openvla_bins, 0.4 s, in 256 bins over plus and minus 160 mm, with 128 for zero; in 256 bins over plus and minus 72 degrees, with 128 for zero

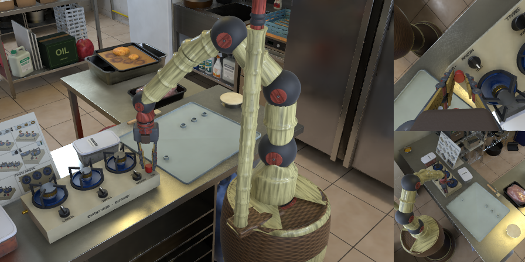R -191 129 1587, -1 84 55, -100 1 -3, 28. Camera 1960, 1 -84 -54

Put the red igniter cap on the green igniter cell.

126 128 129 127 195 172 39
